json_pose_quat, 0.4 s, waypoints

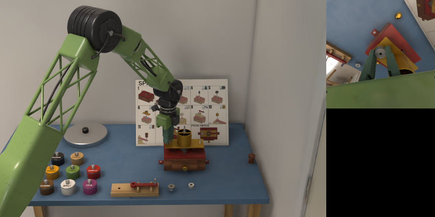R 861 -26 106, 0 0 -100, 99 10 0, 24. Base. Camera -285 -900 1002, 70 55 -46, 61 -79 -1
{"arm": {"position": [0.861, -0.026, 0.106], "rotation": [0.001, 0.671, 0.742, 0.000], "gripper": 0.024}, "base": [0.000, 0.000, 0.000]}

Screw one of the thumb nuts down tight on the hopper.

{"arm": {"position": [0.861, -0.026, 0.104], "rotation": [0.001, 0.880, 0.475, 0.000], "gripper": 0.000}}
